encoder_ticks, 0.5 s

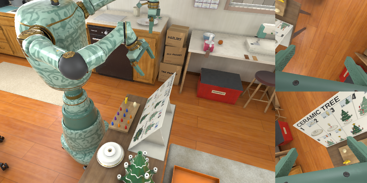R joints 98 38 -86 109 97 -92 -54, 531 -118 367, 50 15 -85, -33 -88 -35, 110. L joints 119 37 -103 81 149 -117 83, 517 230 429, 0 0 -100, 0 100 0, 110. Torso joints 413. Base. Camera 585 -862 824, -10 75 -65, 99 15 2
3165,2482,1071,3292,3149,998,1432,110,3402,2466,876,2971,3742,711,2989,110,413,0,0,2048

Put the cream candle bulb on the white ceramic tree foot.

3127,2443,1128,3222,3449,745,1665,110,3405,2465,876,2971,3744,709,2990,110,411,0,0,2048
